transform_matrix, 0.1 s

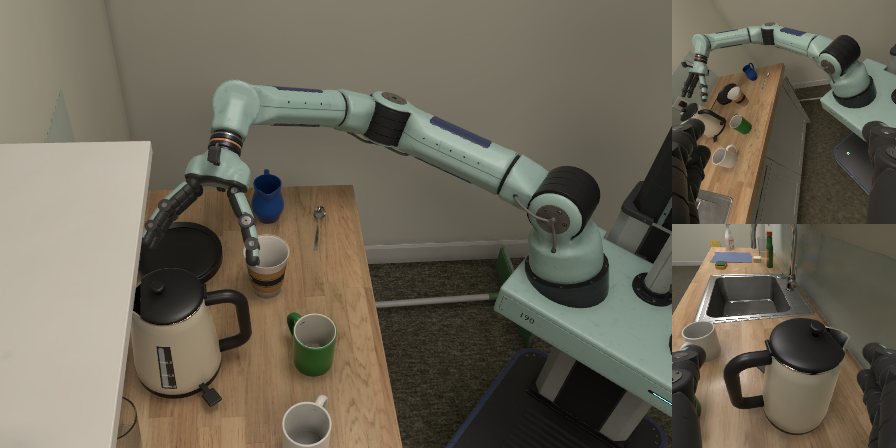R 652 -637 240, 78 45 -44, 50 -87 0, 152, tips 0 -92 177, 15 90 178, -15 90 178. L 394 71 481, -21 -76 -61, -79 50 -35, 152, tips 0 92 177, 15 -91 178, -15 -91 178. Camera 1157 -2 1099, -58 -41 -71, -62 78 6
right matrix: 0.378 0.498 0.780 0.652 0.218 -0.867 0.448 -0.637 0.900 0.001 -0.436 0.240; gripper: 0.152; thumb: 0.000 -0.092 0.177; index: 0.015 0.090 0.178; middle: -0.015 0.090 0.178
left matrix: -0.573 -0.792 -0.211 0.394 -0.408 0.499 -0.764 0.071 0.710 -0.352 -0.609 0.481; gripper: 0.152; thumb: 0.000 0.092 0.177; index: 0.015 -0.091 0.178; middle: -0.015 -0.091 0.178

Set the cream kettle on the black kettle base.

right matrix: 0.380 0.492 0.783 0.660 0.219 -0.870 0.441 -0.673 0.898 0.004 -0.439 0.223
left matrix: -0.573 -0.791 -0.212 0.394 -0.408 0.500 -0.764 0.071 0.711 -0.351 -0.610 0.481
